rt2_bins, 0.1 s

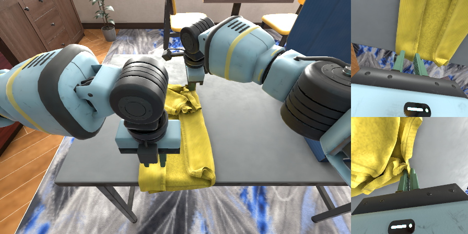R 719 -59 27, 23 0 -97, 97 7 23, 5. L 405 47 62, 0 0 -100, 0 -100 0, 25. Base. Head 0 49. Camera 223 0 422, 66 0 -75, 0 -100 0

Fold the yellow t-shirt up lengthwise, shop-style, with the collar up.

0 128 128 128 128 128 128 249 128 128 128 128 128 128 196 128 128 128 128 128
